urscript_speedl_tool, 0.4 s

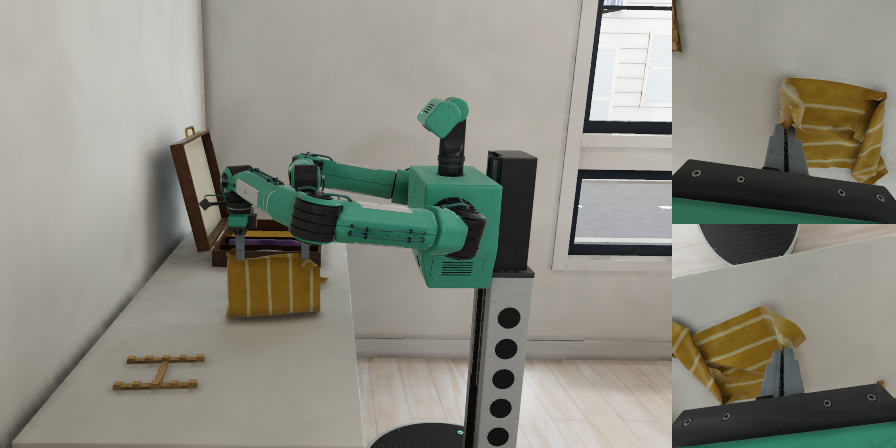R -75 492 1557, 0 100 -1, 2 -1 -100, 2. L -250 496 1548, -1 100 1, -2 -1 100, 2. Base. Camera 686, 0 25 97, 100 -2 0

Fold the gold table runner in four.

speedl(in_tool([0.040, -0.163, -0.101, 0.00, 0.00, 0.00]), a=5) # right
rq_move(248) # right
speedl(in_tool([-0.039, 0.167, -0.100, 0.00, 0.00, 0.00]), a=5) # left
rq_move(248) # left
set_base([0.000, 0.000, 0.000])
